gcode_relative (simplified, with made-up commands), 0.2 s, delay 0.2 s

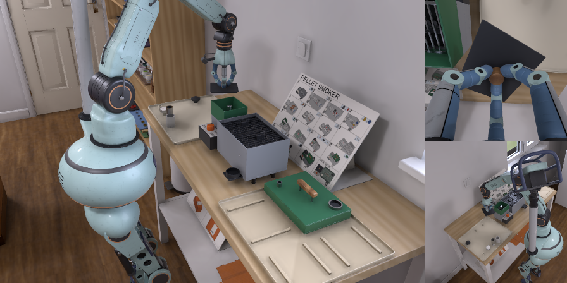R 470 133 210, 0 0 -100, 43 90 0, 15, tips 0 -14 146, 13 8 146, -14 9 146. Base. Camera -185 -1200 786, 36 79 -50, 91 -41 -1

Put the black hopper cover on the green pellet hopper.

G91 G1 X-4.6 Y-29.0 Z5.7 A-0.1 B0.4 C-13.9 S0.2
